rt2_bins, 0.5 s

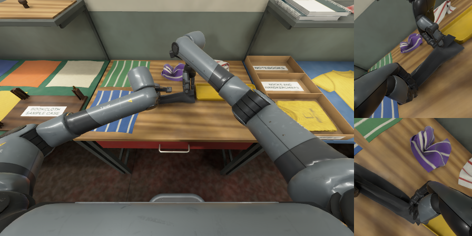R 620 -49 826, -69 0 -73, 73 1 -69, 0, tips 18 45 120, 24 57 124, 6 56 123, -13 54 121. L 556 98 816, -10 0 -99, -99 0 10, 0, tips 16 -43 122, 24 -53 125, 6 -51 124, -13 -51 121. Base. Head 0 55. Camera 122 0 1305, 57 0 -82, 0 -100 0

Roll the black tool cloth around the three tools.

0 128 128 128 128 128 128 255 128 128 128 128 128 128 128 128 128 128 128 128 139 128 128 128 127 128 255 129 118 124 127 134 125 128 131 126 128 128 128 128 128 128 128 128
